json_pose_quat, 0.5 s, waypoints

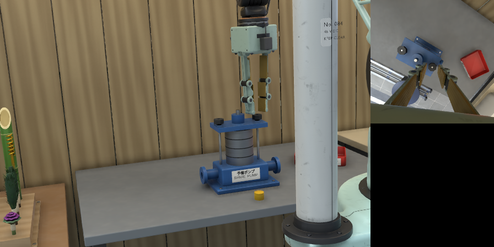R 861 -61 244, -2 0 -100, 37 -93 -1, 41. Camera -583 512 536, 95 -23 -21, -24 -97 -6
{"arm": {"position": [0.861, -0.061, 0.244], "rotation": [0.004, -0.982, -0.190, 0.009], "gripper": 0.041}}

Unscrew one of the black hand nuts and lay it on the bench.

{"arm": {"position": [0.860, -0.061, 0.224], "rotation": [0.000, -0.982, -0.190, 0.000], "gripper": 0.019}}
